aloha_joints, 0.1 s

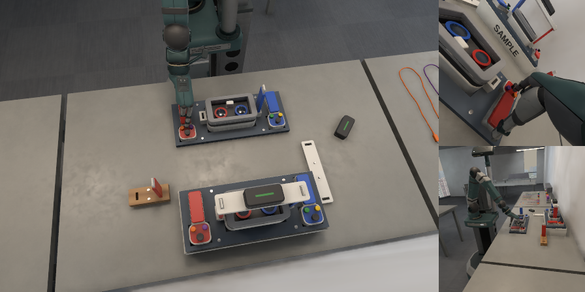R joints -79 11 136 -6 -13, 140 435 60, 14 1 -99, 1 100 1, 65, tips 15 -8 124, 15 101 125, 6 44 71. Torso joints 487. Base. Camera 139 894 826, -10 -38 -92, -98 20 3
[-1.374, 0.195, 2.375, -0.097, -0.230, 0.68, 0.015, -0.008, 0.124, 0.015, 0.101, 0.125, 0.006, 0.044, 0.071, 0.487, 0.000, 0.000, 0.000]

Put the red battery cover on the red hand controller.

[-1.375, 0.194, 2.375, -0.096, -0.230, 0.59, 0.015, 0.000, 0.124, 0.015, 0.093, 0.125, 0.006, 0.044, 0.074, 0.487, 0.000, 0.000, 0.000]
